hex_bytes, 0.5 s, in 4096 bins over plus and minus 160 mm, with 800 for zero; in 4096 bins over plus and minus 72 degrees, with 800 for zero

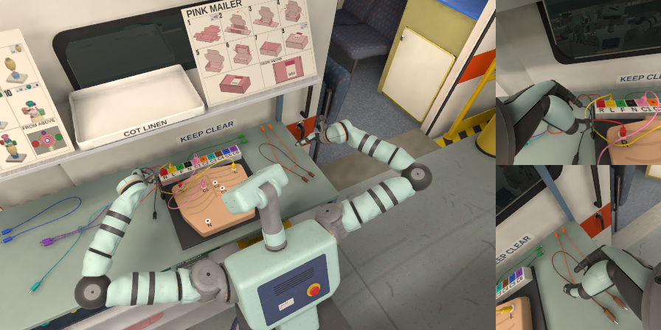R 190 955 920, -88 46 -9, 22 58 78, 16, tips 13 19 105, 13 59 106, 5 37 63. L -359 914 714, 36 82 45, 77 2 -64, 16, tips 13 -19 104, 13 -59 105, 5 -37 62. Base. Camera 1096, -1 76 65, 100 2 0

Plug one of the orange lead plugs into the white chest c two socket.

96697C893896A10A9DCC380080080080080080080080080027B8D04407957618A5CD7800800800800800800800800800800800800
